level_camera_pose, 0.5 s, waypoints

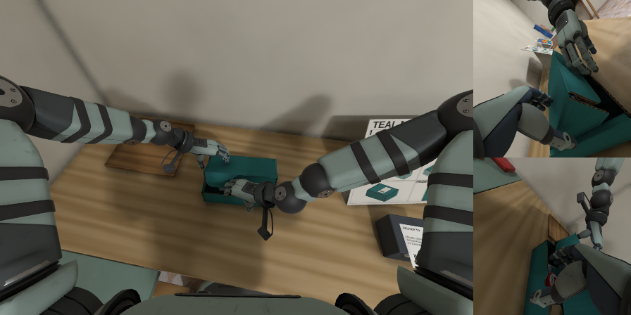R 5 546 236, -14 99 10, -82 -17 55, 66, tips 13 0 105, 18 79 105, 3 79 105, -10 78 102. L -72 526 360, 18 98 3, -97 18 -16, 70, tips 12 3 105, 15 -81 105, 3 -79 105, -10 -79 102. Base. Head 1 54. Camera 646, 0 81 59, 100 0 0
R501636309486599510418483555066t500500500i500500500m500500500r500500500 L482632340518598503403518484070t500500500i500500500m500500500r500500500 B500500500 E500500

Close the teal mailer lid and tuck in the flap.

R501638305484598512421479557066t500499500m500501500r498501500 L482636338518598502403518485068t500499500i502502500
